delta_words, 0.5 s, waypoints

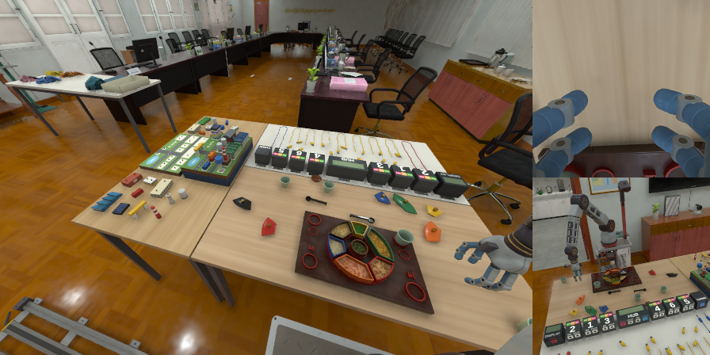R 634 579 212, -1 100 1, -32 0 -95, 55, tips 19 -36 147, 18 35 146, -18 35 147, -18 -35 147. Base. Head 15 42. Camera 674, 0 67 74, 100 0 0

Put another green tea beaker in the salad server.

R right 92 down 9 near 110 cw 21 close 1t500501499i500500500m500500500r500500500 B500500500 E500500
